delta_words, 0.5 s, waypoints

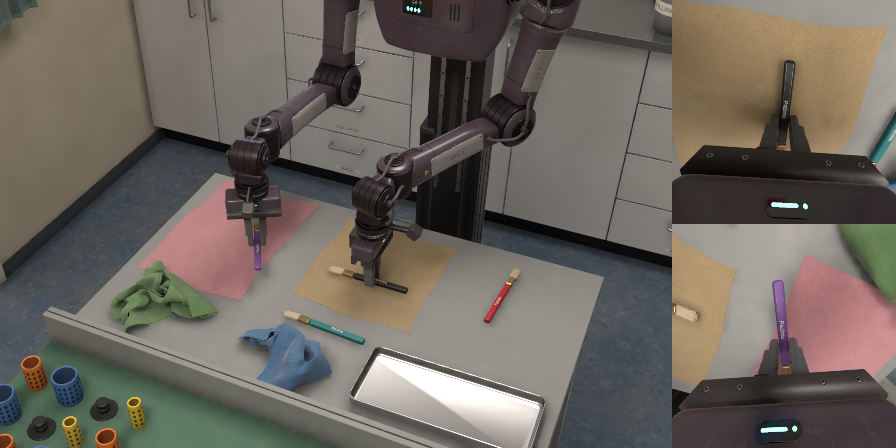R -182 1162 1422, 0 100 0, -100 0 -8, 15. L 59 1212 1354, 0 100 0, -42 0 -91, 15. Base. Camera 2069, -1 62 78, 100 1 0

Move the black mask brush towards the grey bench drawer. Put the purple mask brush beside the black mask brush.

R right 0 tipaway 0 close 4 L right 1 near 1 open 13 B500500500
